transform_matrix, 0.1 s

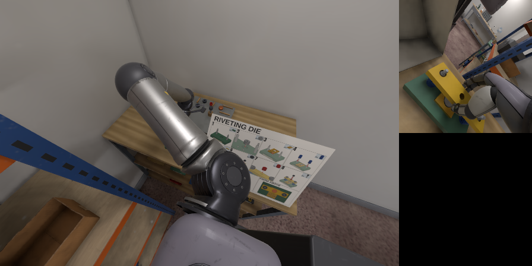R 294 -379 82, 0 0 -100, -7 100 0, 34, tips 13 16 105, 20 63 105, 5 63 105, -8 36 46. Base. Head -67 55. Camera 78 -68 649, 22 -52 -82, -92 -39 0
matrix: -0.998 -0.066 0.001 0.294 -0.066 0.998 -0.004 -0.379 -0.001 -0.004 -1.000 0.082; gripper: 0.034; thumb: 0.013 0.016 0.105; index: 0.020 0.063 0.105; middle: 0.005 0.063 0.105; ring: -0.008 0.036 0.046
base: 0.000 0.000 0.000
head: -1.173 0.965

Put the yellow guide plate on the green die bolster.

matrix: -0.998 -0.070 0.001 0.294 -0.070 0.998 -0.003 -0.379 -0.001 -0.003 -1.000 0.082; gripper: 0.035; thumb: 0.013 0.014 0.105; index: 0.020 0.065 0.105; middle: 0.005 0.064 0.105; ring: -0.008 0.036 0.047
